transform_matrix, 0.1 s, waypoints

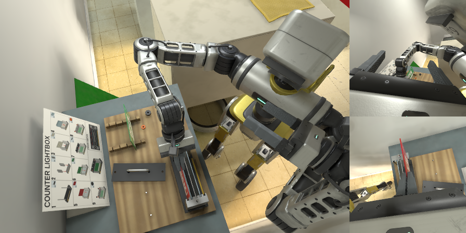R 445 -83 1130, 28 48 -83, 86 -50 1, 2. L 298 19 1430, 0 -100 -6, -84 3 -53, 110. Base. Camera 576 43 1845, -31 -34 -89, -69 72 -3
right matrix: 0.416 0.864 0.285 0.445 0.721 -0.504 0.476 -0.083 0.555 0.007 -0.832 1.130; gripper: 0.002
left matrix: -0.535 -0.845 0.002 0.298 -0.052 0.031 -0.998 0.019 0.843 -0.534 -0.061 1.430; gripper: 0.110
base: 0.000 0.000 0.000

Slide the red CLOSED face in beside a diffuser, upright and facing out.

right matrix: 0.416 0.863 0.285 0.446 0.720 -0.505 0.477 -0.080 0.555 0.007 -0.832 1.125; gripper: 0.000
left matrix: -0.531 -0.847 0.000 0.298 -0.052 0.033 -0.998 0.018 0.846 -0.530 -0.062 1.430
